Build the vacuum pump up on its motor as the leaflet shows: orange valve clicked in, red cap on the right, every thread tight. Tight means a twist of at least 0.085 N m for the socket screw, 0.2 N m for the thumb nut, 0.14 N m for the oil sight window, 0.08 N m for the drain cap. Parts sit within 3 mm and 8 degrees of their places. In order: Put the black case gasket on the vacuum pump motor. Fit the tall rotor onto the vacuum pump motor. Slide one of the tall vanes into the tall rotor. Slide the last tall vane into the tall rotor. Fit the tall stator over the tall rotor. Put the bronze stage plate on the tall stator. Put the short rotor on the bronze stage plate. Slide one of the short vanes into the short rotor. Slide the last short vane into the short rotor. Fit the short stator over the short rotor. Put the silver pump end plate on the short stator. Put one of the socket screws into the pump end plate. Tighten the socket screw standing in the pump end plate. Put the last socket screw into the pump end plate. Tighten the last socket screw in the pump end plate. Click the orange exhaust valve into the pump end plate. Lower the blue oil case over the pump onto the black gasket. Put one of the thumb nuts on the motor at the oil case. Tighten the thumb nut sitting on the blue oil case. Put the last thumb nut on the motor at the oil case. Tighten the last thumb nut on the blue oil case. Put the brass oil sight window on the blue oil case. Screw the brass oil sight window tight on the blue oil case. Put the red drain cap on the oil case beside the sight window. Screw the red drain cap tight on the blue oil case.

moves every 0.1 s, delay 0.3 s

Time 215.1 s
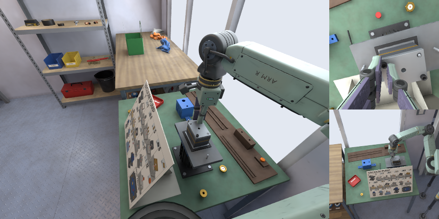C542 R532586335499600500489500401007e581540261 E500542

R503500503500562500500e500499499
R504500502501561500500e500500499
R504500501501560499500e502504500
R504500500500561499500e500499498
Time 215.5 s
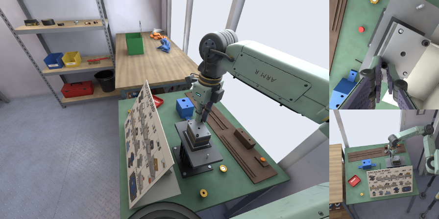C542 R533586336500600500417500445007e581540261 E500542

R504500500500562499500e500499498
R503500499500561500500e501502499
R503500499500561500500e500499497
R503500498500561500500e500499497
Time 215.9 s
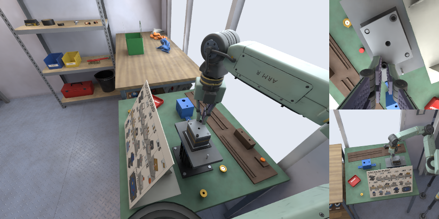C542 R534586337500600500404500528007e581541261 E500542

R502500498500560499500e501502499
R502500497500561499500e501501499
R501500497500561500500e501502499
R500501497500561500500e499497497
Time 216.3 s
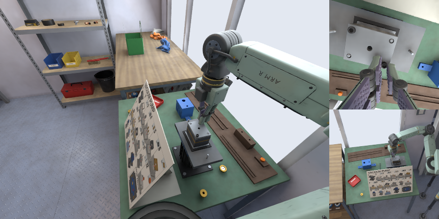C542 R535586336500600500459500591007e582541260 E500542

R500501498500557500500e499497497
R500501499500536500500
R500500500500514500510
R501500500500503500508
